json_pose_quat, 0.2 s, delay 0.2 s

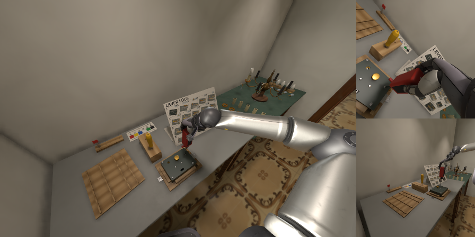R 489 -122 1066, 1 1 -100, 91 42 1, 36, tips 13 14 104, 18 62 105, 3 62 105, -10 62 102. Base. Camera 132 -16 1512, 72 -13 -68, -17 -98 0
{"arm": {"position": [0.489, -0.122, 1.066], "rotation": [0.001, 0.538, 0.843, 0.005], "gripper": 0.036, "thumb": [0.013, 0.014, 0.104], "index": [0.018, 0.062, 0.105], "middle": [0.003, 0.062, 0.105], "ring": [-0.010, 0.062, 0.102]}, "base": [0.000, 0.000, 0.000]}

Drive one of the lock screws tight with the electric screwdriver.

{"arm": {"position": [0.488, -0.121, 1.062], "rotation": [0.002, 0.541, 0.841, 0.001], "gripper": 0.021, "thumb": [0.017, 0.052, 0.089], "index": [0.018, 0.041, 0.099], "middle": [0.004, 0.051, 0.102], "ring": [-0.010, 0.056, 0.101]}}
